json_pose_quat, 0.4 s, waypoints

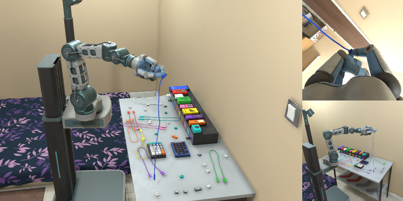R 442 -479 601, 70 -71 -8, 5 -5 100, 0, tips 0 21 128, 9 0 153, 0 -19 96, -9 0 153. Base. Camera 322 -1707 1115, 6 89 -46, 100 -6 2
{"arm": {"position": [0.442, -0.479, 0.601], "rotation": [0.629, 0.678, 0.279, 0.259], "gripper": 0.000, "thumb": [0.000, 0.021, 0.128], "index": [0.009, 0.000, 0.153], "middle": [0.000, -0.019, 0.096], "ring": [-0.009, 0.000, 0.153]}, "base": [0.000, 0.000, 0.000]}

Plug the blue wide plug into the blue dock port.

{"arm": {"position": [0.448, -0.457, 0.630], "rotation": [0.636, 0.663, 0.284, 0.274], "thumb": [0.000, 0.027, 0.122], "index": [-0.007, 0.000, 0.141], "middle": [0.000, -0.023, 0.098], "ring": [0.007, 0.000, 0.142]}, "base": [0.000, 0.000, -0.001]}
